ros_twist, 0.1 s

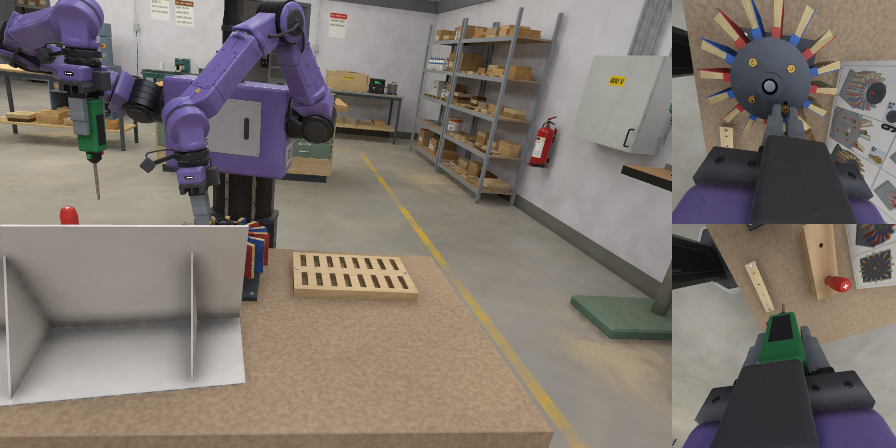R 406 -202 327, 0 1 -100, 100 0 0, 46. L 438 50 161, -2 16 -99, 99 13 0, 10. Base. Camera 1295 350 515, -93 -2 -36, -6 99 10

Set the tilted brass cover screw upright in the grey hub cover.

right_twist: {linear: {x: 0.000, y: 0.000, z: 0.000}, angular: {x: 0.00, y: 0.00, z: 0.00}}
right_gripper: {position: 0.037}
left_twist: {linear: {x: 0.002, y: -0.001, z: -0.012}, angular: {x: 0.00, y: 0.00, z: 0.00}}
left_gripper: {position: 0.000}
cmd_vel: {linear: {x: 0.000, y: 0.000}, angular: {z: 0.00}}
